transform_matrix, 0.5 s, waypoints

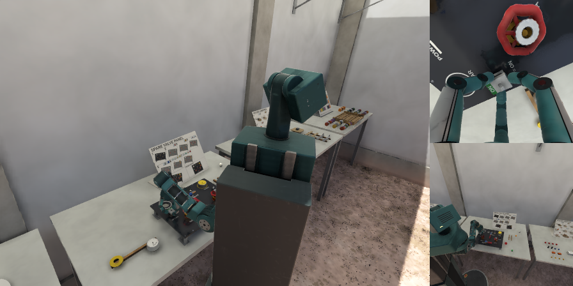R 211 465 93, 0 0 -100, -99 -12 0, 28, tips 0 -23 152, 19 11 152, -20 11 152. Base. Camera -569 -42 899, 85 32 -42, 36 -93 4
matrix: 0.119 -0.993 -0.004 0.211 -0.993 -0.119 0.000 0.465 0.000 0.004 -1.000 0.093; gripper: 0.028; thumb: 0.000 -0.023 0.152; index: 0.019 0.011 0.152; middle: -0.020 0.011 0.152
base: 0.000 0.000 0.000

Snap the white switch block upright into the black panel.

matrix: 0.118 -0.993 -0.004 0.210 -0.993 -0.118 0.001 0.464 -0.002 0.004 -1.000 0.085; gripper: 0.013; thumb: -0.001 -0.015 0.149; index: 0.016 0.008 0.151; middle: -0.012 0.002 0.148
